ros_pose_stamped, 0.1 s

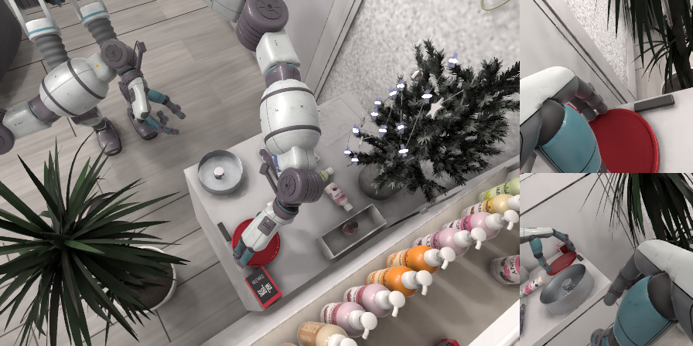R 518 147 55, 61 61 -51, 71 -71 0, 21, tips 21 29 153, 22 87 155, 9 54 93. L 947 173 28, 1 -1 -100, -37 93 -2, 104, tips 21 4 153, 30 -120 155, 7 -121 154. Camera 1056 7 932, -28 29 -91, 52 85 11
right_pose: {position: {x: 0.5179, y: 0.1469, z: 0.0547}, orientation: {x: -0.801, y: -0.333, z: -0.459, w: 0.190}}
right_gripper: {position: 0.0212}
right_thumb: {thumb_x: 0.0211, thumb_y: 0.0287, thumb_z: 0.1532}
right_index: {index_x: 0.0222, index_y: 0.0870, index_z: 0.1549}
right_middle: {middle_x: 0.0087, middle_y: 0.0537, middle_z: 0.0930}
left_pose: {position: {x: 0.9466, y: 0.1733, z: 0.0283}, orientation: {x: -0.190, y: 0.982, z: -0.007, w: 0.004}}
left_gripper: {position: 0.1039}
left_thumb: {thumb_x: 0.0215, thumb_y: 0.0041, thumb_z: 0.1530}
left_index: {index_x: 0.0299, index_y: -0.1197, index_z: 0.1546}
left_middle: {middle_x: 0.0067, middle_y: -0.1207, middle_z: 0.1542}

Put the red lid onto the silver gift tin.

right_pose: {position: {x: 0.5184, y: 0.1468, z: 0.0543}, orientation: {x: -0.802, y: -0.333, z: -0.458, w: 0.191}}
right_gripper: {position: 0.0213}
right_thumb: {thumb_x: 0.0207, thumb_y: 0.0288, thumb_z: 0.1532}
right_index: {index_x: 0.0219, index_y: 0.0872, index_z: 0.1549}
right_middle: {middle_x: 0.0086, middle_y: 0.0539, middle_z: 0.0932}
left_pose: {position: {x: 0.9468, y: 0.1728, z: 0.0288}, orientation: {x: -0.190, y: 0.982, z: -0.007, w: 0.004}}
left_gripper: {position: 0.1034}
left_thumb: {thumb_x: 0.0220, thumb_y: 0.0033, thumb_z: 0.1535}
left_index: {index_x: 0.0299, index_y: -0.1200, index_z: 0.1546}
left_middle: {middle_x: 0.0070, middle_y: -0.1216, middle_z: 0.1546}
